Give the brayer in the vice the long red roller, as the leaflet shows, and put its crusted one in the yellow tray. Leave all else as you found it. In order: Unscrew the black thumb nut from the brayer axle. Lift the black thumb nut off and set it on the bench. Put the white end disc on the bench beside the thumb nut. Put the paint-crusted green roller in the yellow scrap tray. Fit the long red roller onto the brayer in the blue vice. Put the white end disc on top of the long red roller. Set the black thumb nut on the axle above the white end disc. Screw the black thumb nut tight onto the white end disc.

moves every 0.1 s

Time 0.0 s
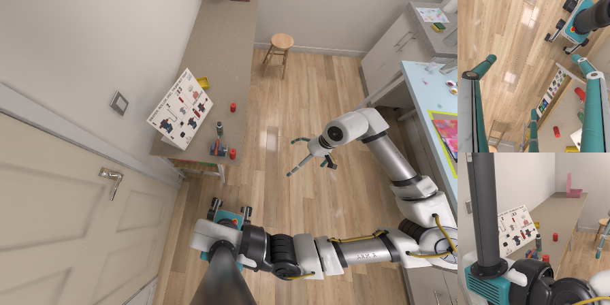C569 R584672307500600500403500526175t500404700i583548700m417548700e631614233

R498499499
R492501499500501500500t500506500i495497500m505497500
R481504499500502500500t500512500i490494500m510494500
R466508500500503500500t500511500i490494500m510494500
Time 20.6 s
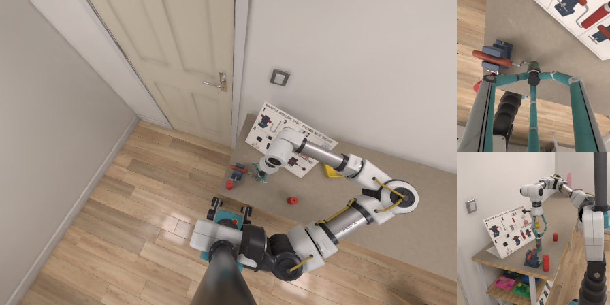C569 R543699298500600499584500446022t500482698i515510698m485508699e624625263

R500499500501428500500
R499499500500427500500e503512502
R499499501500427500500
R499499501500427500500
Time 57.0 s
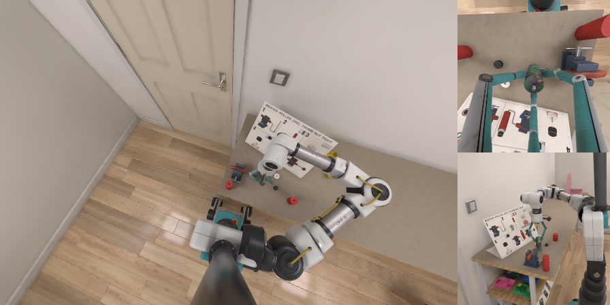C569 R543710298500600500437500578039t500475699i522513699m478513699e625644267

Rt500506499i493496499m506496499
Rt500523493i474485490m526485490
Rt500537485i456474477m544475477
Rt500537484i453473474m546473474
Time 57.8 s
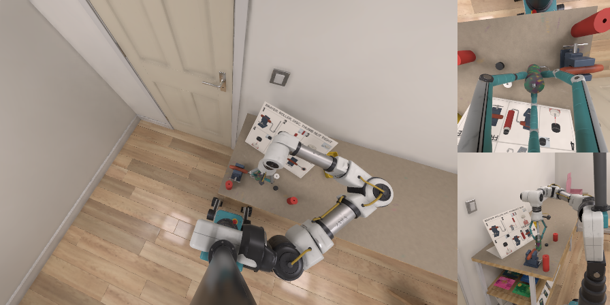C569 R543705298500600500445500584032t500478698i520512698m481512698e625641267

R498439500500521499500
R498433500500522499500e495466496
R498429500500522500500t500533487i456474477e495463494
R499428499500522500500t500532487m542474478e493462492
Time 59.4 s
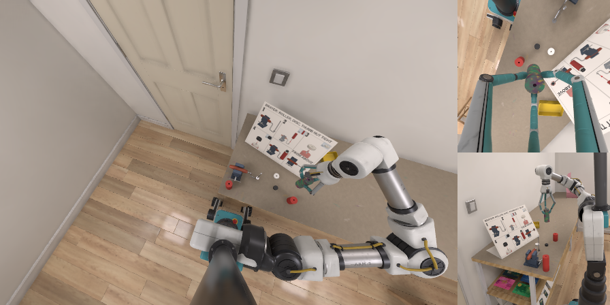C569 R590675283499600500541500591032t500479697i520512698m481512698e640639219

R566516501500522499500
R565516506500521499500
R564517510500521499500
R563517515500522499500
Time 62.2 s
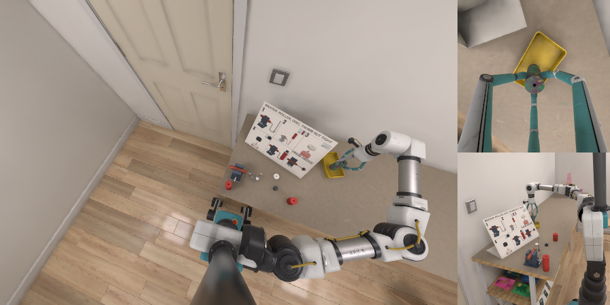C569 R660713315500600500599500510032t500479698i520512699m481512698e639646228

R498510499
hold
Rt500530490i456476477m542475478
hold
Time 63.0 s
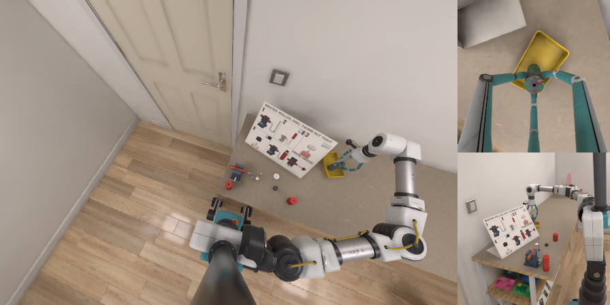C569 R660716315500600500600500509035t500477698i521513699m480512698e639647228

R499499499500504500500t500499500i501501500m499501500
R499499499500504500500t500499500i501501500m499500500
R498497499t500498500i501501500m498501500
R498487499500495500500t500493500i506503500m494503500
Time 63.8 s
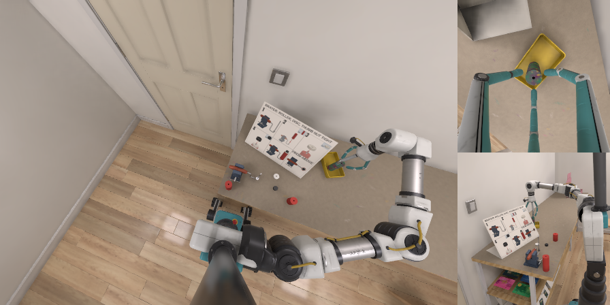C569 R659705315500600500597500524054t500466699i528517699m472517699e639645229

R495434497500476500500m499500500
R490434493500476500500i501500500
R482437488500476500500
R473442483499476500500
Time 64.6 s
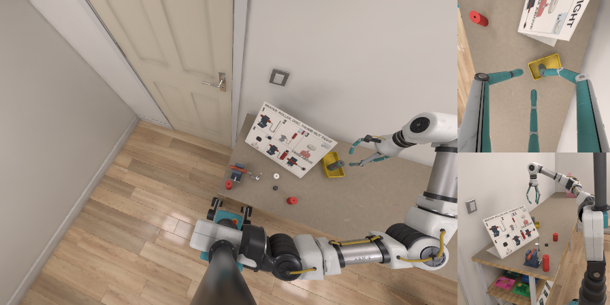C569 R645669307500600500570499571055t500466700i529517699m471517700e638633225

R443473471499476500500e497480476
R441479472499476501500e497484479
R439484472499476501500e498490483
R438487473499476501500e498492487
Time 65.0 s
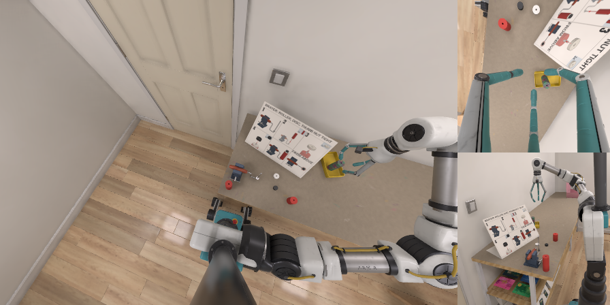C569 R629662299501600500551499586055t500466700i529517699m471517700e637627218

R437490475499476501500e499495491
R436493477499476501500e499496496
R435496479499476501500e499496500
R434499480500477501500e498494502
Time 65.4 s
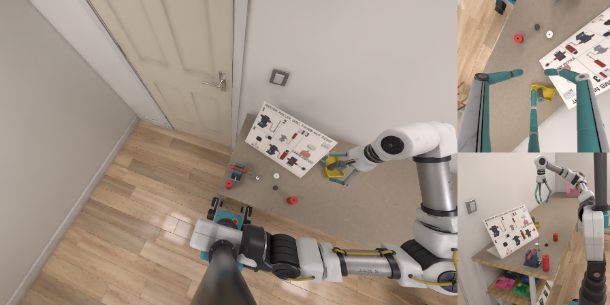C569 R606659290501600500522500598055t500466700i529517699m471517700e636625217

R434501482500477501500
R433503484500476501500
R433504486499476501500
R433507488499476501500e492483519
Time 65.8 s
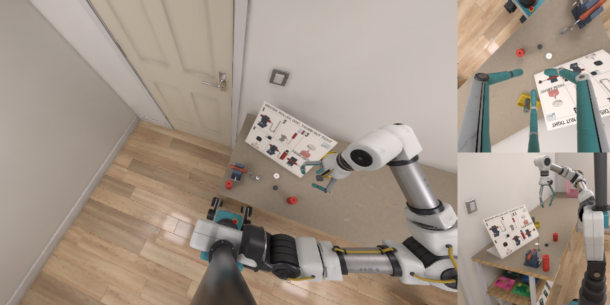C569 R584660285501600500494500600055t500466700i529517699m471517700e635620221

R433508490499476501500e490480522
R433511491500476501500e488479525
R433512493500476501500e485478531
R433514495500476501500e482477535
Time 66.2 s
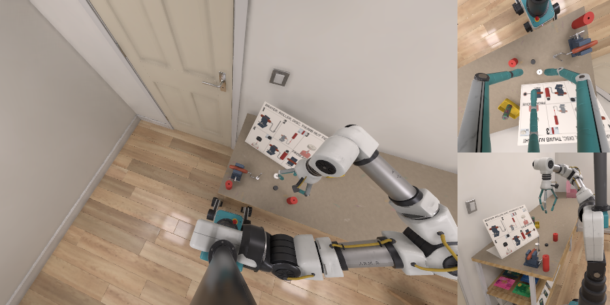C569 R565663282501600500471500596055t500466700i529517699m471517700e630611230

R434516497499477501500e479478540
R434518499500476501500e475479544
R435521500500476501500e472481547
R436523502500476502500e468484549
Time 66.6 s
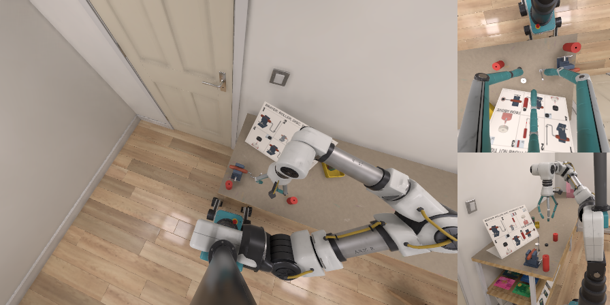C569 R541669281501600500443501582055t500466700i529517699m471517700e620602246

R437525503500476501500e464487552
R439527505500476501500e460491553
R440530506500476501500e456494553
R442534507500476501500e456500553
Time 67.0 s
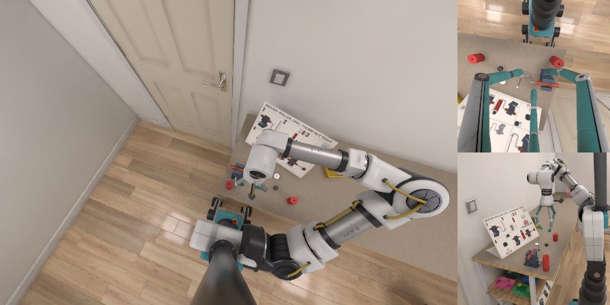C569 R521678283501600500423501563055t500466700i529517699m471517700e606597264

R445538507500476501500e455506552
R451542507500476501500e458513549
R459545506500476501500e463519544
R471545504500476501500e473524537
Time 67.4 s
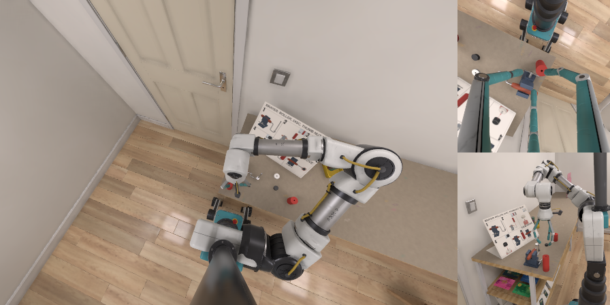C569 R505692286501600500408501540055t500466700i529517699m471517700e590599281

R481541502500478501500e485529531
R490527501501484501500e495526521
R495514500e501517511
Re503508504
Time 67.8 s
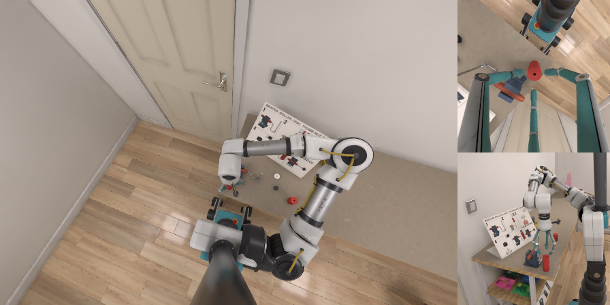C569 R501702286500600500402500521055t500466700i529517699m471517700e586607289

hold
R499499499500500500500
hold
R499497499500504500500
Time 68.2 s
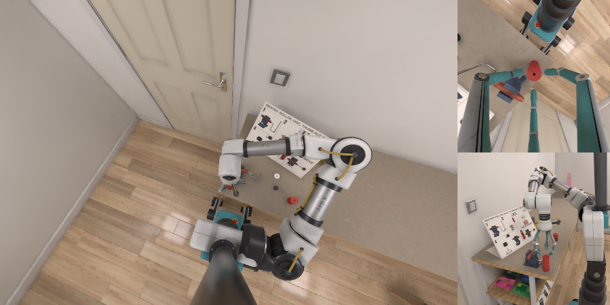C569 R501703287500600500402500520055t500466700i529517699m471517700e586608290

R499493499500511500500
R499488499500518500500
R499484499500521500500e502486489
R499481499500523500500e502484487
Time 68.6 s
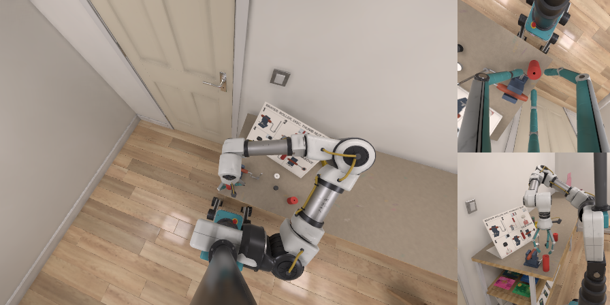C569 R501700287500600500406500535055t500466700i529517699m471517700e586605288

R498478499500523500500e503483486
R498475499500523500500e503483485
R498472500500523500500e504483484
R498473499500523500500e503483484
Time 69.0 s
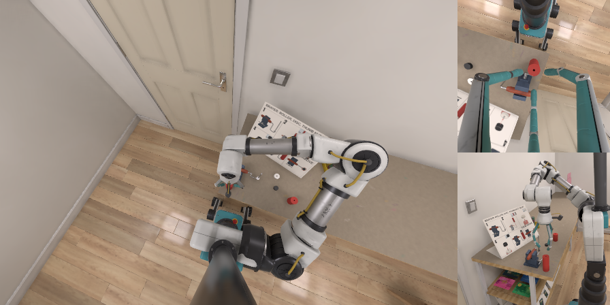C569 R500692286500600500419500559055t500466700i529517699m471517700e586598283

R498480499500523500500e502485486
R498493498500523500500e500489490
R499509499500523500500e498494496
R499521499499523500500e495498501
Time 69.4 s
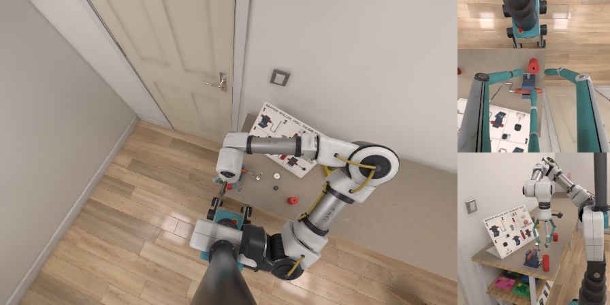C569 R500689286500600500437500578055t500466700i529517699m471517700e586594280

R499528499500523500500
R499530499500523500500
R499530499500523500500
R499529499500523500500
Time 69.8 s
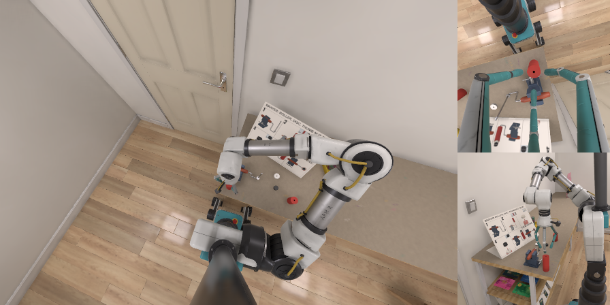C569 R500699286500600500460500592055t500466700i529517699m471517700e583594282

R499529499500523500500e489500505
R498527499500523500500
R499524499500523500500
R499521500501523500500
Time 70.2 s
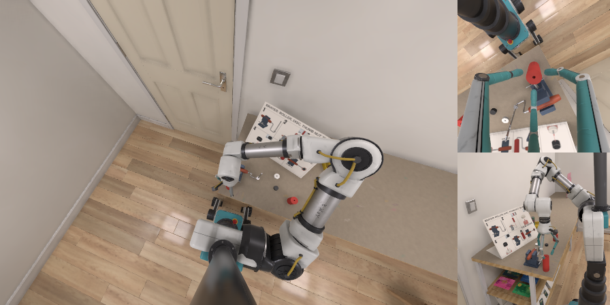C569 R500708286500600499486501599055t500466700i529517699m471517700e578593283

R499518499501523500500
R499515499500523500500e489496501
R499513499500523500500
R499511499500522500500
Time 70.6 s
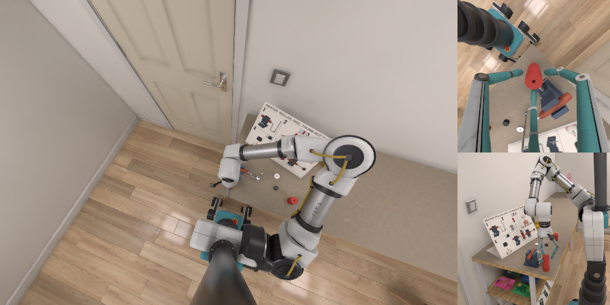C569 R500714286500600500513500599055t500466700i529517699m471517700e574592284

R499510499500522500500
R499508499500519500500
hold
hold
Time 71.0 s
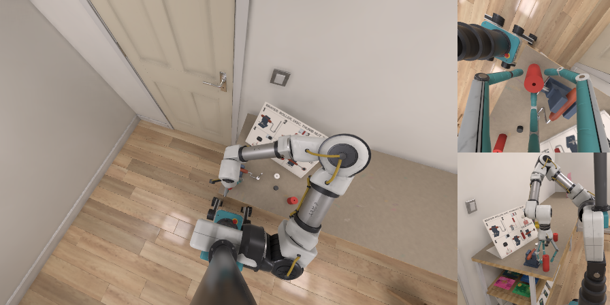C569 R500717286500600500534500594055t500466700i529517699m471517700e571591284

hold
hold
hold
Rt500506500i496498500m505497500
Rt500511500i491495500m509494500
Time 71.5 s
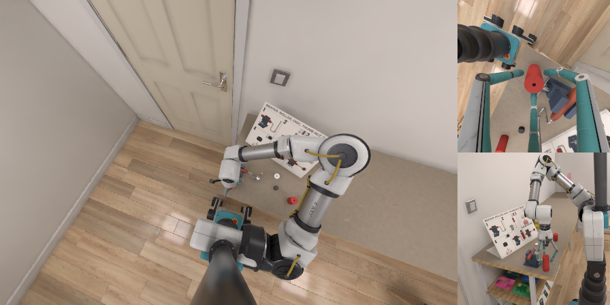C569 R500717286500600500535500594052t500468700i528516699m472516700e571591284

Rt500510498i488493498m513493497
Rt500501500i500500501m501500500
Rt500505499i495497499m506497499
Rt500519494i478487492m522487492
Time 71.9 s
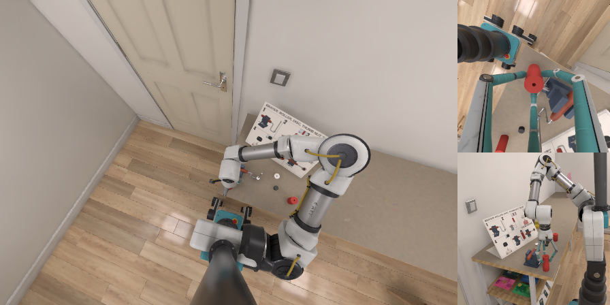C569 R500717286500600500535500594035t500477699i522512699m479512699e571591284

Rt500533487i460477481m540477481
Rt500536485i456474477m544474476
R499493500500497500500t500531488i459475479m542475479
R499482500500492500500t500529489i461476481m539476480
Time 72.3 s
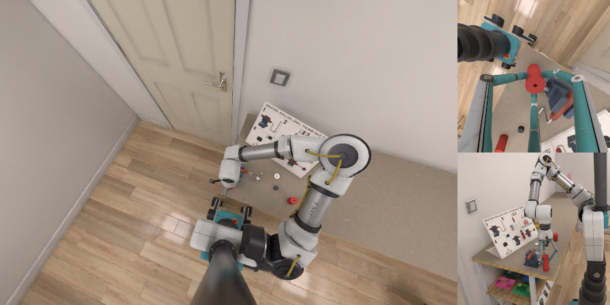C569 R501716286500600500533500594032t500480697i520513699m481512699e572591284

R499467500500487500500t500528490i462476482m538476481e519494486
R499452499500484500500
R503442500501483500500
R509437502500483500500e536494473
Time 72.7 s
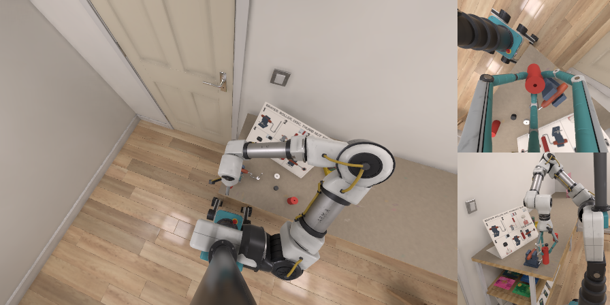C569 R501701286500600500516500599032t500479697i520513699m480512699e579588278

R519437505500483499500t500527491i463477483m538478482
R527439507500483499500t500526491i463478483m537478482
R535444509500482499500e547507470
R542449511500482500500i464478483m536478483e548512469
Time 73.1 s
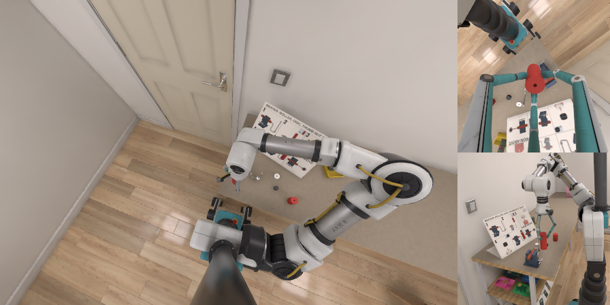C569 R511681289500600500496500600032t500479698i520513699m480512699e593588268

R547454512500482500500e547516470
R551460513500483499500e545519471
R555469514499483499500e543523473
R559480516499483499500e541527474
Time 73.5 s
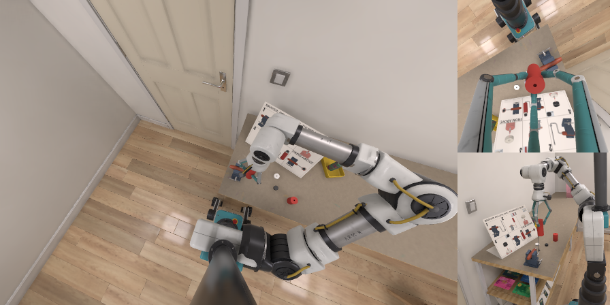C569 R526670293499600500479500598032t500479698i520513699m480512699e608594259

R554496515500483499500
R544514512500483499500
R528525507500482499500
R514528503500482499500
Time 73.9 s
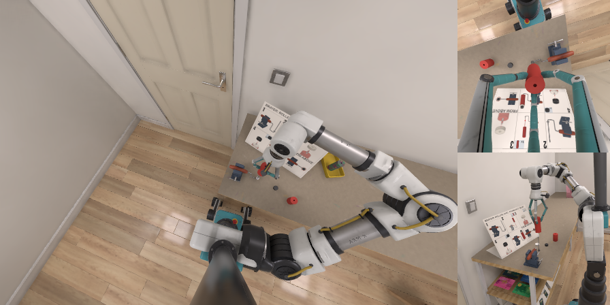C569 R542673298499600500457500590032t500479698i520513699m480512699e618604254

R505521501501485499500
R501512500t500525491m537479482e503507500
hold
R498500499500499499500
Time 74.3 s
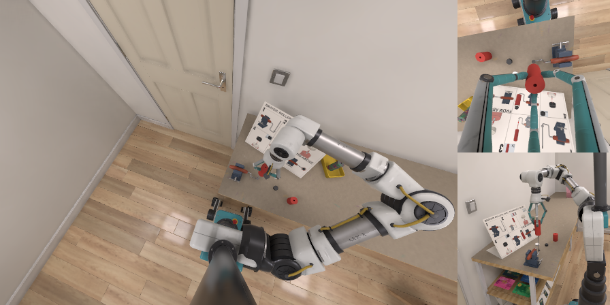C569 R543678298500600500448500585032t500479698i521512699m481512699e620607254

R498499499t500526491i462478482m538478481
hold
hold
R499500499
R499502499
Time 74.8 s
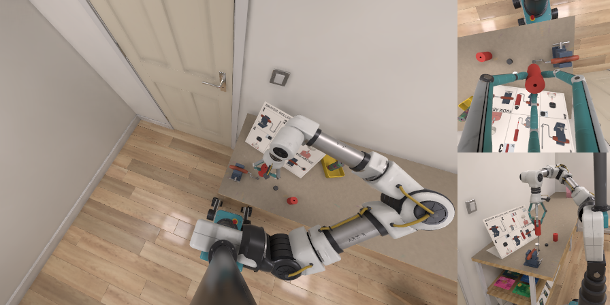C569 R543678298500600500448500585032t500479698i520513699m481512699e619606254

R499504499
R498505499
R498505499
R498505499
